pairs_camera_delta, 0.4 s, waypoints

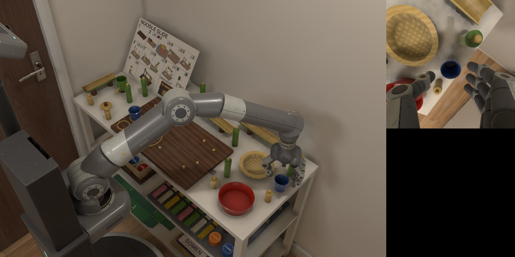R 347 180 1616, 5 71 70, 96 15 -22, 72, tips 0 -49 176, 30 46 178, 0 47 178, -30 46 178. Base. Camera 1371, 0 -70 -71

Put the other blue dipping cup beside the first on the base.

position x=+2 y=+22 z=+30 rotation rx=+0.0 ry=+0.2 rz=-0.2 grip=+1 thumb thumb_x=+0 thumb_y=-1 thumb_z=-1 index index_x=+0 index_y=+0 index_z=+0 middle middle_x=+0 middle_y=+1 middle_z=+0 ring ring_x=+0 ring_y=+0 ring_z=+0 | base forward=+0 left=+0 turn_left=+0.0
